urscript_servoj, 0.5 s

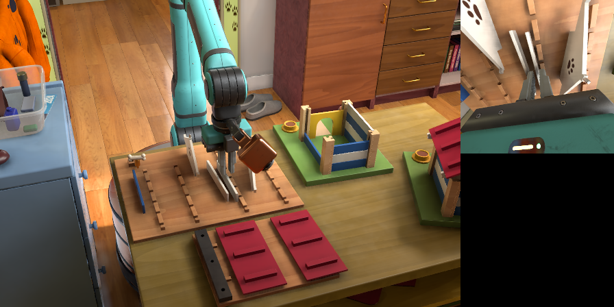R joints 14 -6 114 0 72 -5, 564 -128 60, 0 0 -100, 16 99 0, 11. Camera 1525 -630 839, -73 39 -56, 47 88 -1
servoj([0.2499, -0.1029, 1.9963, 0.0029, 1.2511, -0.0885])
rq_move(230)

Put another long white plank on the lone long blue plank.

servoj([0.2502, -0.0992, 2.0138, 0.0030, 1.2300, -0.0890])
